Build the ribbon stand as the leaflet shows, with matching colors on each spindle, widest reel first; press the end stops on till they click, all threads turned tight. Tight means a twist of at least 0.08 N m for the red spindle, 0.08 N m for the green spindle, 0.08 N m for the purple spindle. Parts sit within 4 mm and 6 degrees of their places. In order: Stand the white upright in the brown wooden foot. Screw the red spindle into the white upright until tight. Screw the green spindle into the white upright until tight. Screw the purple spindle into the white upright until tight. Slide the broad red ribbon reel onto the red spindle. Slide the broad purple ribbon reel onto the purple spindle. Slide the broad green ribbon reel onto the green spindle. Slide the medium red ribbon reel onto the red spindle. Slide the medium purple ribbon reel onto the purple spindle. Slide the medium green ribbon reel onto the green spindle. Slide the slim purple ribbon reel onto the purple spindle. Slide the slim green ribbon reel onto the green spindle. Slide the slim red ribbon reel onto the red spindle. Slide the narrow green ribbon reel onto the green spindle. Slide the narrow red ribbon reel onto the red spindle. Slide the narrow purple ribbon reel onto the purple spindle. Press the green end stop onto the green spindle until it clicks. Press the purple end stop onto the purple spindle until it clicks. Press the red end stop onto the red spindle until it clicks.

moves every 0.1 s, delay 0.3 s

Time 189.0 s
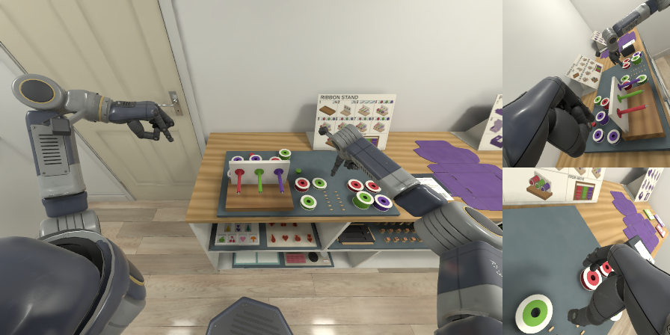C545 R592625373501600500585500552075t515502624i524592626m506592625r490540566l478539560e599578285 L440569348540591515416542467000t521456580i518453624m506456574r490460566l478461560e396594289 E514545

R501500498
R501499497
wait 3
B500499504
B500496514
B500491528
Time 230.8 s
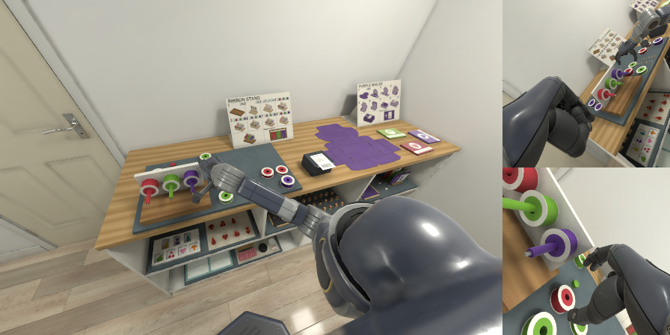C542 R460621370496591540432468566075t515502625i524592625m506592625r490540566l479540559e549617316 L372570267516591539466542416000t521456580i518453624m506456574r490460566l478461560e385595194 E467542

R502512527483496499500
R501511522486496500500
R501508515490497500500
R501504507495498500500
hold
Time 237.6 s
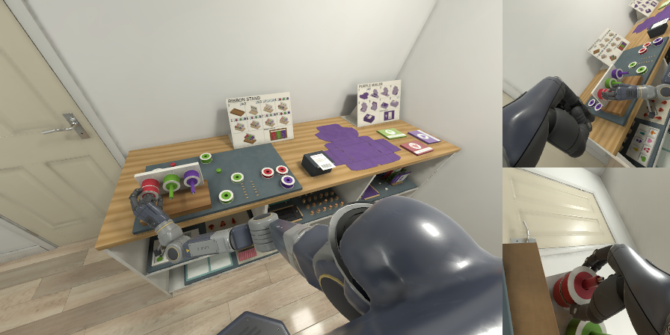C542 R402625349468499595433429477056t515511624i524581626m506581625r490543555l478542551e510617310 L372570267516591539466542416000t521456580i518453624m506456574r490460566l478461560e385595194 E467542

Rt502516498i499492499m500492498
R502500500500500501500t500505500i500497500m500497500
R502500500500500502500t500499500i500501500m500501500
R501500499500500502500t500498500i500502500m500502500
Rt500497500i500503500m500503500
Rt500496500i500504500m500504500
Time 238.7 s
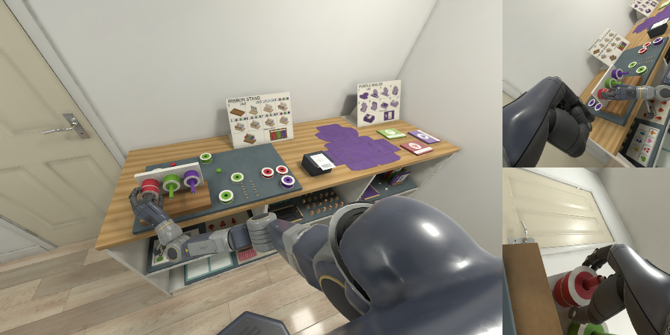C542 R401626349468499595435428477070t515504624i524588626m506588626r490543556l478541552e509616309 L372570267516591539466542416000t521456580i518453624m506456574r490460566l478461560e385595194 E467542

R508499480r500500502l500500502
R510500473r500500502
R511500469500500500500
R511499469r500500502l501500501
R509499475r500500502l501500501
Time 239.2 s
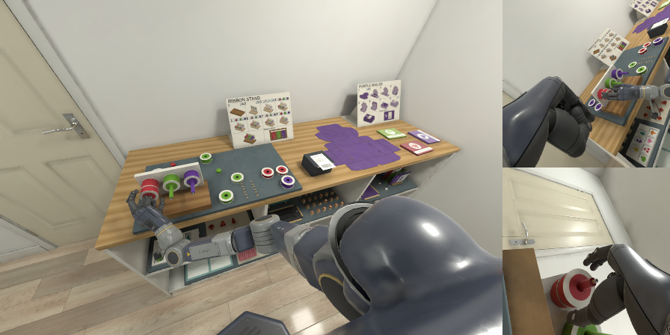C542 R403626344468499595433429477079t515499624i524594626m506594625r490541562l478540557e512619308 L372570267516591539466542416000t521456580i518453624m506456574r490460566l478461560e385595194 E467542

R508499484500500500500t500502500i500498500m500498500r500499502l501499501
R514494496496502498500t500505501
R523489507492504496500t500502500l500500501
R532485515490505494500t500506500i500498500m500497500r500500499l500501500e533510494
R539483519487507493500t500498500i500501500m500500499r500501500l500500501e537511488
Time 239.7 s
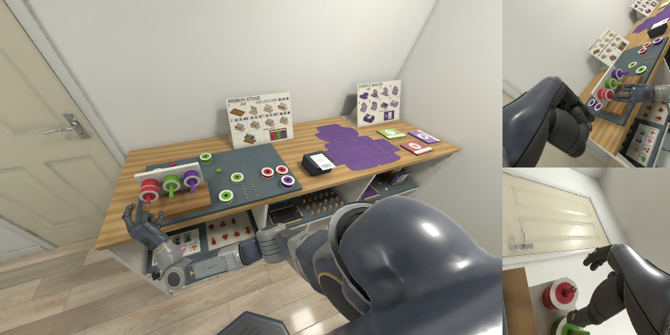C542 R408625330468499595433430477079t515500624i524593626m506593625r490540565l479539559e517623304 L372570267516591539466542416000t521456580i518453624m506456574r490460566l478461560e385595194 E467542

R543483521486507493500t500498500i500501500m500501500e535513479
R545485521485507493500r500500501e531512474
R547487521485507493500e525510472
R547490522485506494500i500499500l500500499e520507474
R548493522485505494500e517504480
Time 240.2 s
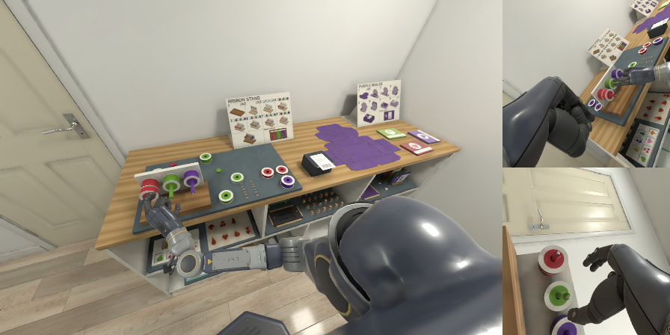C542 R428618340481526595423437502075t515502625i524592626m506592625r490541566l479539560e539631294 L372570267516591539466542416000t521456580i518453624m506456574r490460566l478461560e385595194 E467542

R549495522485505494500e515501488
R549498522485505495500e515499497
R549500522485504495500e518496506
R549502522485503495500e521493512
R549504522485503496500e524490514
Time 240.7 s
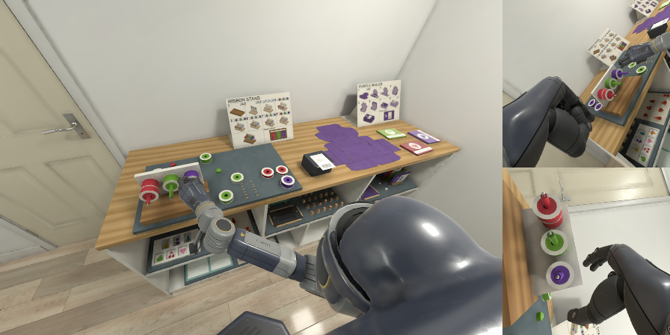C542 R455615352495554584418450527075t515502625i524592626m506592625r490540566l478539559e549633285 L372570267516591539466542416000t521456580i518453624m506456574r490460566l478461560e385596194 E467542

R549506521485502497500e527487515
R549506520484501497500
R549507520484501498500
R548508521484501498500
R549509521484500499500
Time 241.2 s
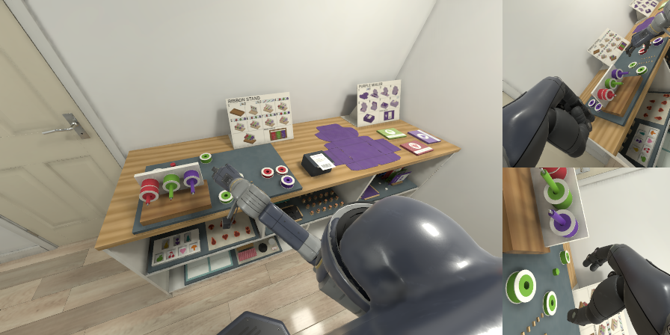C542 R479618363503573569416465541075t515502625i524591626m506592625r490540566l478539559e560629290 L372570267516591539466542416000t521456580i518453624m506456574r490460566l478461560e385595194 E467542

R549509520484499500500e529478509
R549509520484499500500e527476509
R549508520484498501500e523477510
R548508521483497502500
R548508521483497502500
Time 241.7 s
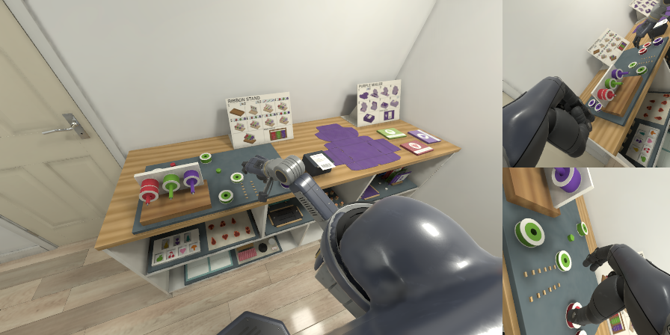C542 R508623375507591541415484550075t515502625i524591626m506592625r490540566l478539559e579616296 L372570267516591539466542416000t521456580i518453624m506456574r490460566l478461560e385595194 E467542

R546507520484496502500
R543505518485496502500
R533503513488497502500
R523502509491498502500
R512501504
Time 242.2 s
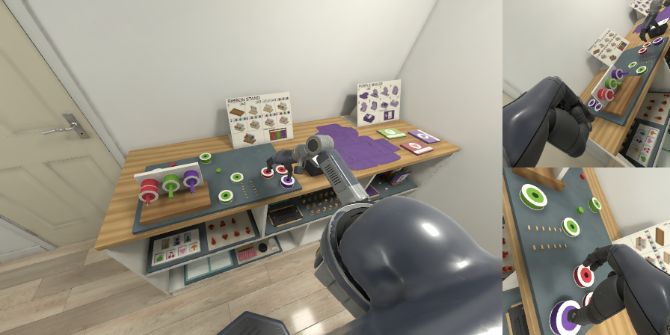C542 R534628385502599511412497547075t515502625i524591626m506592625r490540566l478539559e586604305 L372570267516591539466542416000t521456580i518453624m506456574r490460566l478461560e384595194 E467542

hold
hold
hold
hold
hold
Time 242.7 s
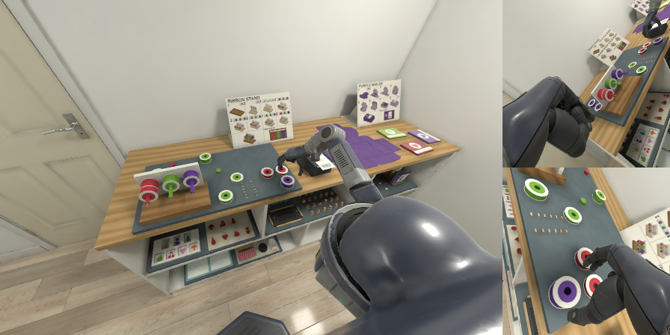C542 R542629389500600500411500545075t515502625i524591626m506592625r490540566l478539559e586600309 L372570267516591539466542416000t521456580i518453624m506456574r490460566l478461560e384595194 E467542

R499500499
hold
hold
hold
R500511499e500501499
R500524500499500500500
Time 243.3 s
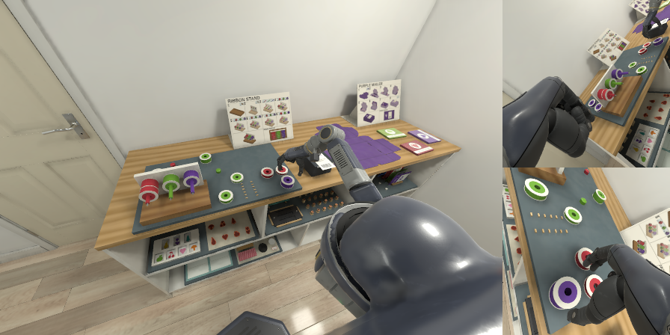C542 R542629389500600500411500545075t515502625i524591626m506592625r490540566l478539559e586600309 L372570267516591539466542416000t521456580i518453624m506456574r490460566l478461560e384595194 E467542

R501531500
R501532500t500503500i500497500m500496500
R501525499i500496500m500495500
R500516499t500503500i500496500m500495500
R500508499t500503500i500496500m500495500
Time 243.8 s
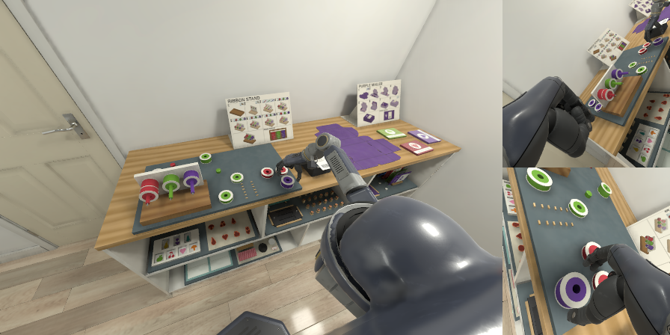C542 R542642389500600499411501545074t515502625i524591626m506591625r490540566l478539559e583604307 L372570267516591539466542416000t521456580i518453624m506456574r490460566l478461560e384595194 E467542

R500502499t500503500i500496500m500495500
R501500499t500503500i500496500m500495500
R501500499t500503500i500495500m500495500
Rt500504500i500495500m500495500
Rt500499500i500495500m500500499
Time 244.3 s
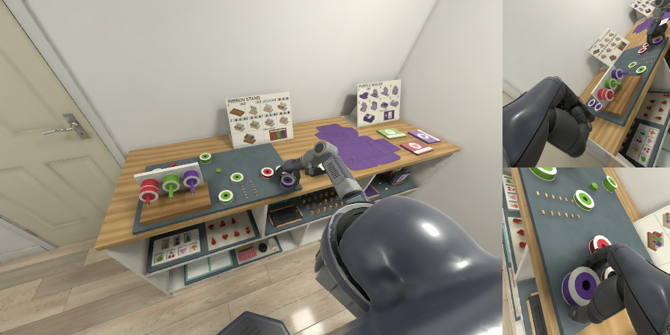C542 R542647389500600499411500545063t515507625i524585626m506584625r490540566l478539559e582606306 L372570267516591539466542416000t521456580i518453624m506456574r490460566l478461560e384595194 E467542

Rt500504500i500499500m500498500r500500499
Rt500513500i499496500m500494499r500500497l501501498
R500498499t501521498i499493499m500491498
R500494499t501521498i499491499m500490498r500500497l501500497
R499489499501500500500t501521498i499489499m500489498r500500497l500500498
R490487494504502497500m500488498r500500497l500500498e504500495
R478488488507504494500r500500497l500500498e503506489
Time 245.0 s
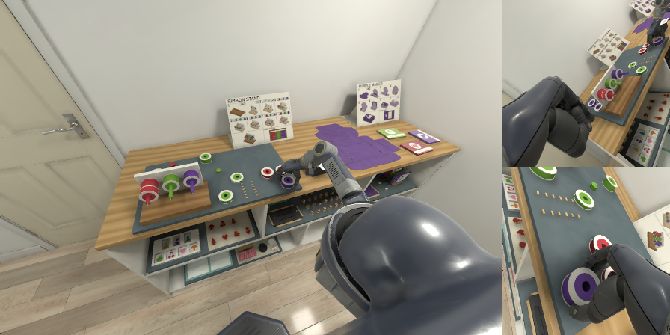C542 R542647389500600499411500545057t515509625i524581626m506581625r490540564l479540558e582606306 L372570267516591539466542416000t521456580i518453624m506456574r490460566l478461560e384595194 E467542

R466487481510505492500t501521497r500500497l500501498e500511486
R459485477513505491500
R455484475514504491500r500501497l500501498
R453484474515503493500
R453484473516502494500
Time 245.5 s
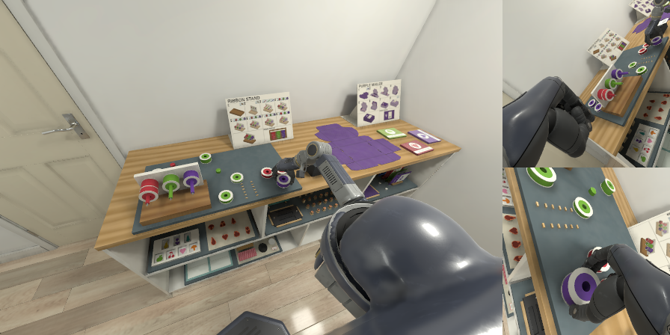C542 R531640383510599512414503551056t516509625i524580626m506580626r490540559l479540554e583610300 L372570267516591539466542416000t521456580i518453624m506456574r490460566l478461560e384595194 E467542

R454485473516502495500r499501499l500501498e483512500
R456487473516500497500e481512501
R456488472516499498500e478515499
R457489473517498499500t500521498r500502499e477516495
R459490474518496501500e479515491
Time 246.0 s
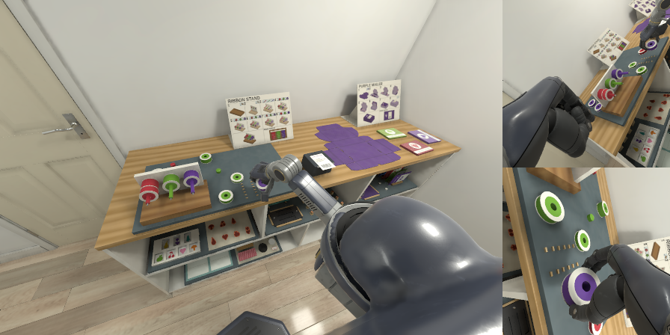C542 R508632371522590537417498555056t516509624i524580626m506580626r490541557l478541552e577616298 L372570267516591539466542416000t521456580i518453624m506456574r490460566l478461560e385595194 E467542

R462492476518495503500e483515487
R465494478517495504500e487512485
R468496480517494505500e492508486
R471497482517494506500e498505488
R474498483516493507500
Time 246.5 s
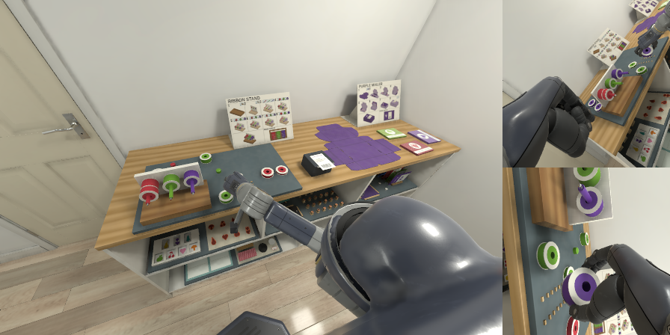C542 R483625356518572567414478546056t515509625i524580626m506580626r490543556l478542550e564626292 L372570267516591539466542416000t521456580i518453624m506456574r490460566l478461560e385595194 E467542

R475499485515493507500
R477501486515493507500
R478501487515493508500
R481501489515493509500
R482502489514492509500
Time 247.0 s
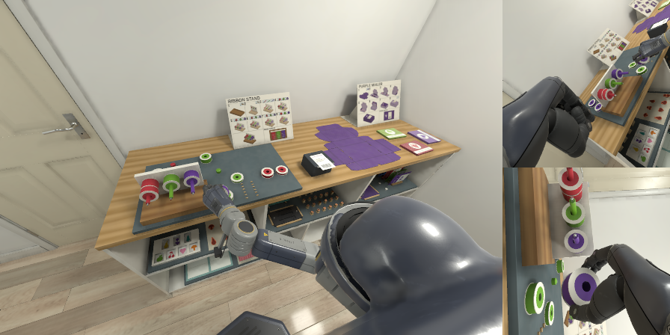C542 R466623348500550587414456525056t515509625i524580626m506580626r490543556l478542550e564627289 L372570267516591539466542416000t521456580i518453624m506456574r490460566l478461560e385595194 E467542

R483503490514492510500
R484504492514492510500
R485504493513492510500
R486503493512493510500
R488503494510494509500
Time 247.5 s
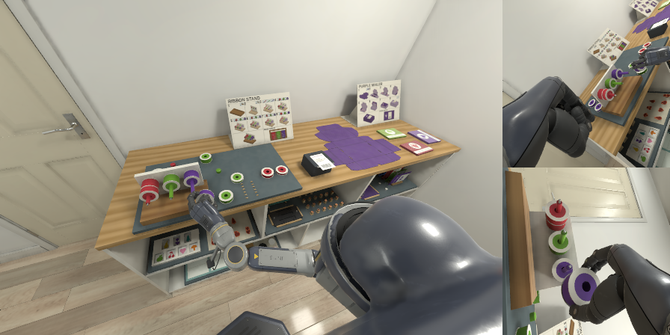C542 R454624342481523595421439499056t515509625i524580626m506580626r490543556l478542550e563627292 L372570267516591539466542416000t521456580i518453624m506456574r490460566l478461560e385595194 E467542

R492502497508495507500
R495501505505497504500
R496500511e494502501
R498499508e496502498
R501499503
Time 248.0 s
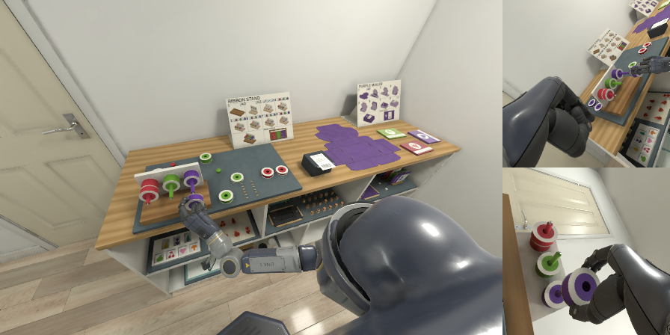C542 R447625339469502595432430479056t515509625i524580626m506580625r490543556l478542550e559626297 L372570267516591539466542416000t521456580i518453624m506456574r490460566l478461560e385595194 E467542

hold
hold
hold
hold
hold
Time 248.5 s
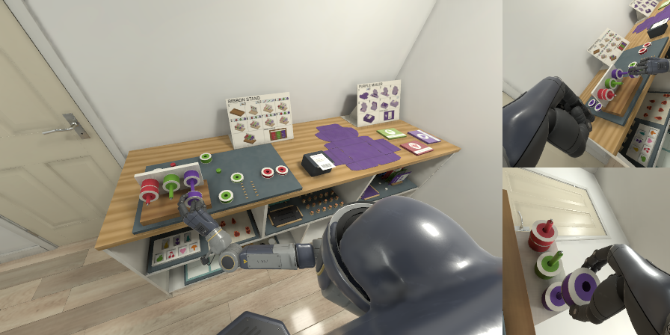C542 R445625342468500595433429477056t515509625i524580626m506580625r490543556l478542550e557627297 L372570267516591539466542416000t521456580i518453624m506456574r490460566l478461560e385595194 E467542

R502499500
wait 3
R500500503
R499501507501501500500
R498501509
R497500509501500501500
R497500510
R498499512
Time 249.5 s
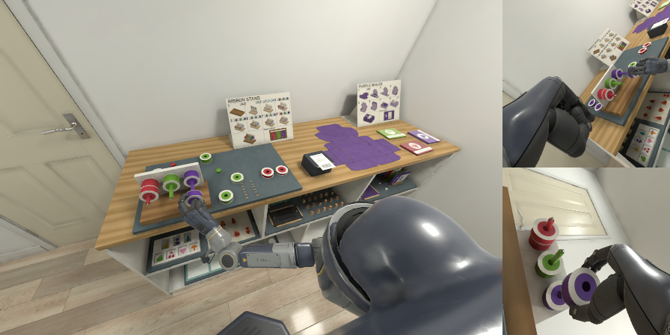C542 R445626345469499595433430477056t515509625i524580626m506580625r490543556l478542550e556627298 L372570267516591539466542416000t521456580i518453624m506456574r490460566l478461560e385595194 E467542

R496499518
R494499523
R493499524
R494499522
R496499517
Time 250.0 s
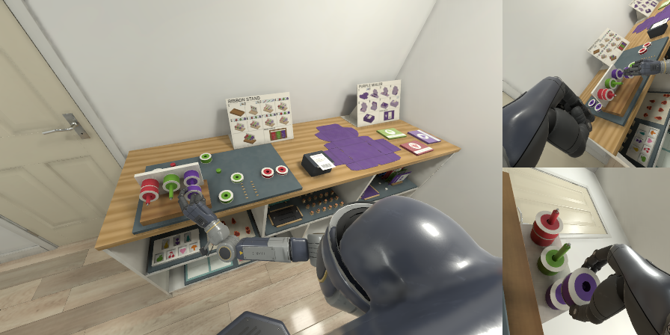C542 R442626353469499595433429477056t515509625i524580626m506580625r490543556l478542550e552625303 L372570267516591539466542416000t521456580i518453624m506456574r490460566l478461560e385595194 E467542

R498499511
R500498505
R501499501
hold
hold
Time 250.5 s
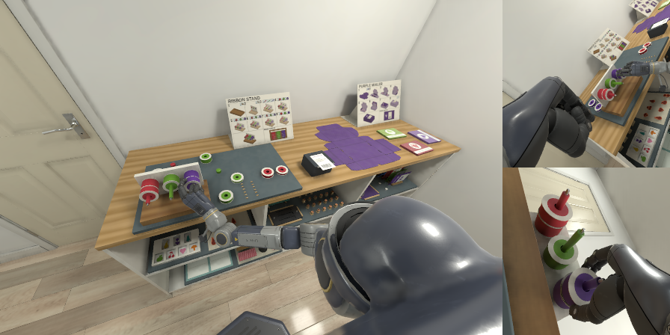C542 R439625362468498595433429477056t515509625i524580626m506580626r490543556l478542550e548623307 L372570267516591539466542416000t521456580i518453624m506456574r490460566l478461560e385595194 E467542

R501500500500500501500t500511500i500495500m500494499
R501501500499500502500t501500500i500499500m500499500
R501501500499500502500t500499500i500502500m500501500
R502500500t500498500i500503500m500503500
Rt500497500i500504500m500504500
Rt500493500i500509500m500510500r500499502l500499501
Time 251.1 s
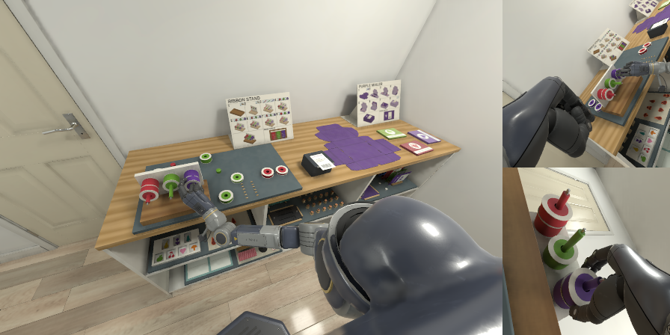C542 R439626362468499595435428477058t515507625i524581626m506581626r490543556l478542550e548623308 L372570267516591539466542416000t521456580i518453624m506456574r490460566l478461560e385595194 E467542

Rt500492500i500511500m500511500r500496504l501498505
R501499498t500496500r500499505l500499504
R503499493501500499500r500499503l501498504
R505499487501500498500r500501504l501499504
R508499480l501499504e510507485
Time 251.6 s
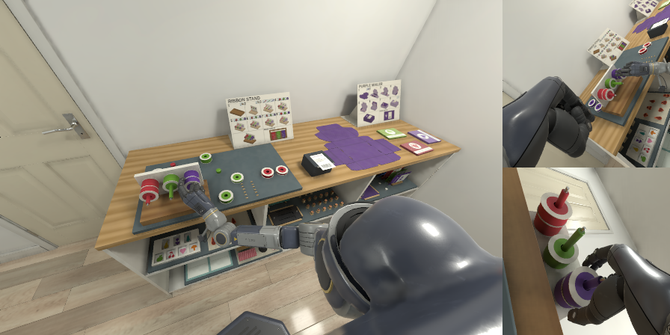C542 R439626362469499595435428478075t515501625i524591626m506591626r490541558l478541552e548623307 L372570267516591539466542416000t521456580i518453624m506456574r490460566l478461560e385595194 E467542

R510500474r500501503
R511500470r500500502
R511499469l500500501
R510499475r500499501
R508499483t500502500i500498500m500498500r500499501
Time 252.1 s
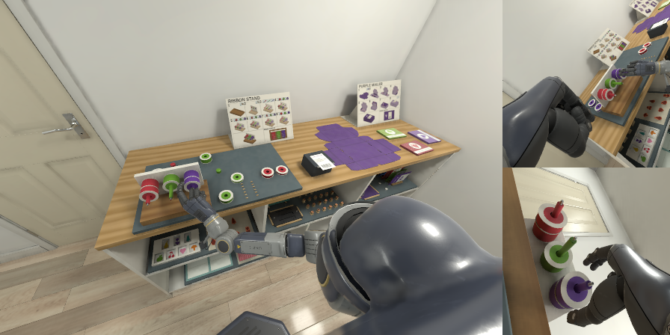C542 R442626354469499595433429477080t515500625i524594626m506594626r490541564l479539559e552626301 L372570266516591539466542416000t521456580i518453624m506456574r490460566l478461560e385595194 E467542

R509497495495502500500t501504501i500499500
R512495505490505499500t500502500i500499500
R515494511487506499500t500504500i500499500m500498500e507504482
R517494514485507500500t500511500i499495500m500494499r500500497l500500498
R518494516484508500500t500501500i499500500m500499500r499500500l500501500
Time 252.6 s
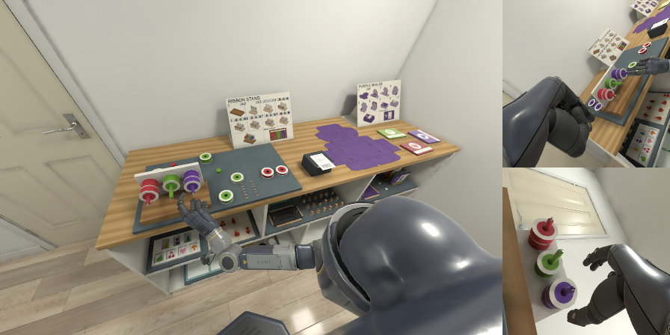C542 R446625343470502595433428480077t515501625i524593626m506593626r490540566l479539560e558627296 L372570267516591539466542416000t521456580i518453624m506456574r490460566l478461560e385595194 E467542

R517494517484507500500t500495500i500501500m500502500r500500501l500500501
R518495518484507500500t500493499
R518496519483507500500
R518497521483507500500
R518498522484506500500e483508484
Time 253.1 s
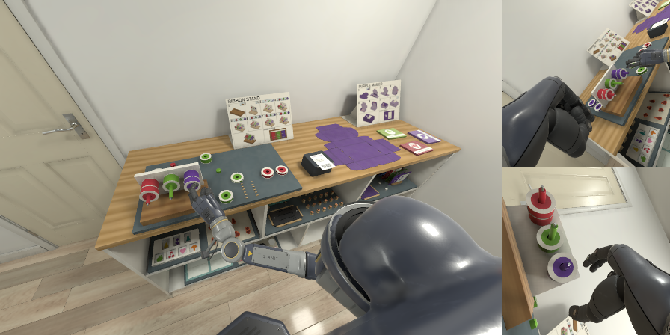C542 R455623351483529594431428510071t515505625i523592626m506590625r490540565l478539559e560630286 L372570267516591539466542416000t521456580i518453624m506456574r490460566l478461560e385595194 E467542

R518499523484506500500e481507490
R518500523484506500500e487502508
R518501524483505500500
R519501527483505500500
R519501528483505501500
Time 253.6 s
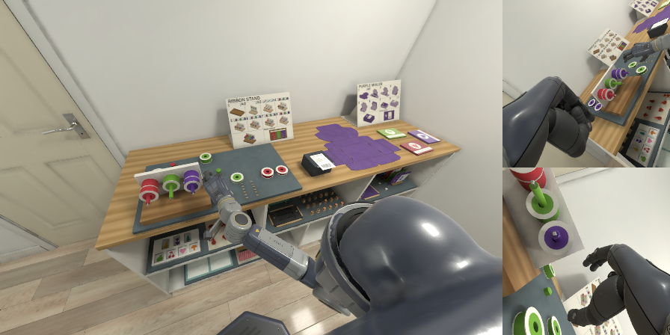C542 R466623364495560580435438543075t515502624i524592626m506592625r490540566l478539560e553633280 L372570267516591539466542416000t521456580i518453624m506456574r490460566l478461560e385595194 E467542

R519501528483505501500
R519501528483505501500
R519502529483504501500
R519503530483503501500
R520503531482503502500e507474532
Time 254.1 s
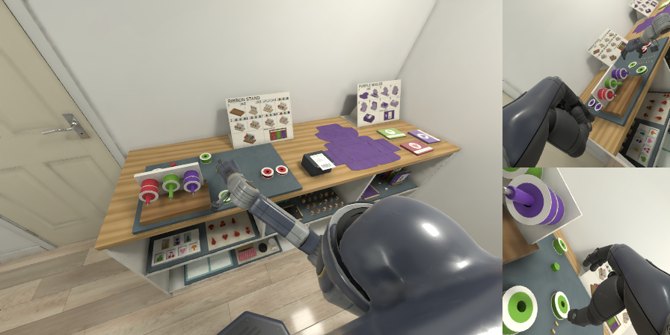C542 R476625379502582557440456567075t515502624i524592626m506592625r490540566l478539560e556624302 L372570267516591539466542416000t521456580i518453624m506456574r490460566l478461560e385595194 E467542

R520503532482503502500
R520503532483502502500
R520503532483501502500
R520503531483500502500
R516502525486500502500
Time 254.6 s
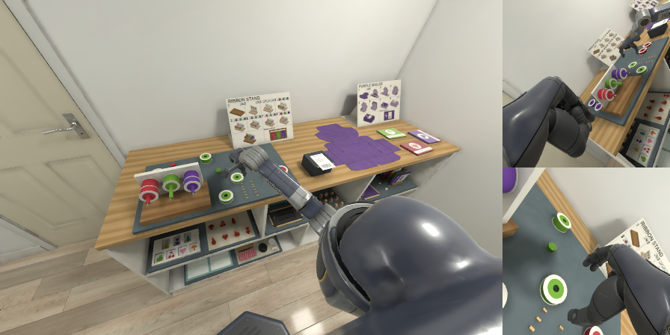C542 R486628395503597526445480581075t515502624i524592626m506592625r490540566l478539560e558611319 L372570266516591539466542416000t521456580i518453624m506456574r490460566l478461560e385595194 E467542

R512501518491500502500
R507501509496500501500
R502500502499500500500
R501499499500500500500
hold
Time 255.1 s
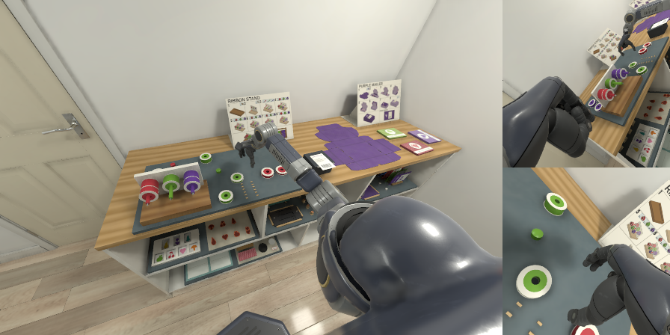C542 R494630408500600500446500584075t515502624i524592626m506592625r490540566l478539560e556601328 L372570266516591539466542416000t521456580i518453624m506456574r490460566l478461560e385595194 E467542

B501500501
B507497508
B519493522
B531489537
B541486548
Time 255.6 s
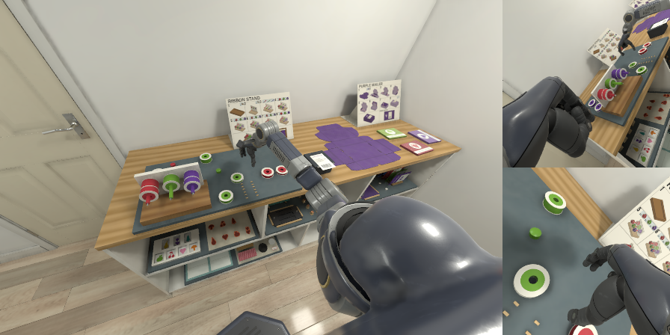C542 R494629408500600500446500584075t515502624i524592626m506592625r490540566l478539560e555601330 L372570266516591539466542416000t521456580i518453624m506456574r490460566l478461560e384595194 E467542

B546484553
B546484554
B541485549
B533488539
B522492526
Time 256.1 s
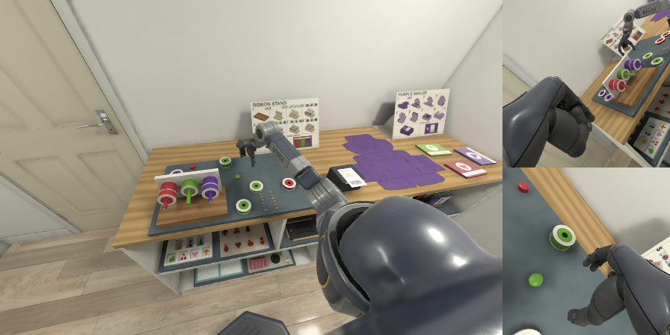C542 R494630408500600500446500584075t515502624i524592626m506592625r490540566l478539560e552601331 L372570267516591539466542416000t521456580i518453624m506456574r490460566l478461560e385595193 E467542

hold
hold
hold
hold
hold
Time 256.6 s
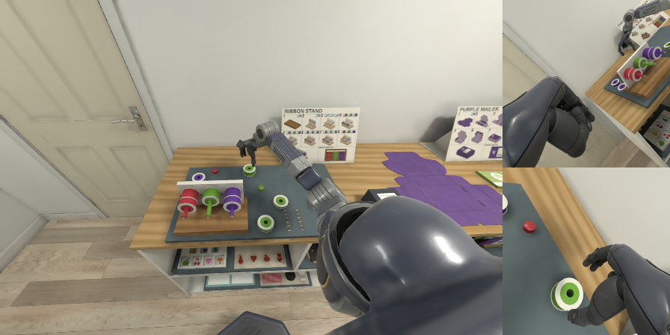C542 R495630407500600499446501584075t515502624i524592626m506592625r490540566l478539560e557601326 L373570266516591539466542416000t521456580i518453624m506456574r490460566l478461560e385595192 E467542

hold
hold
hold
hold
hold
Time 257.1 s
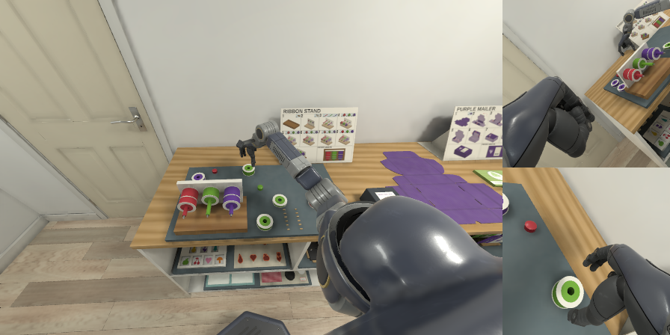C542 R494630408500600500446500584075t515502624i524592626m506592625r490540566l478539560e556601328 L372570267516591539466542416000t521456580i518453624m506456574r490460566l478461560e385595194 E467542

R501512502
R502524504
R502530503
R502530501t500506501i500498500m500496500
R502525499i500497500m500495500
